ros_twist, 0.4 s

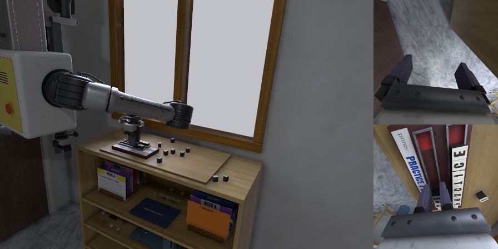R 405 -114 863, 0 0 -100, 99 14 0, 19. L 278 353 694, 0 0 -100, 0 -100 0, 94. Base. Camera -394 -975 1326, 79 54 -29, 58 -81 6

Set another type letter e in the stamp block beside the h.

right_twist: {linear: {x: -0.001, y: -0.009, z: -0.012}, angular: {x: 0.00, y: 0.00, z: 0.00}}
right_gripper: {position: 0.000}
left_twist: {linear: {x: 0.000, y: 0.000, z: 0.000}, angular: {x: 0.00, y: 0.00, z: 0.00}}
left_gripper: {position: 0.094}
cmd_vel: {linear: {x: 0.000, y: 0.000}, angular: {z: 0.000}}
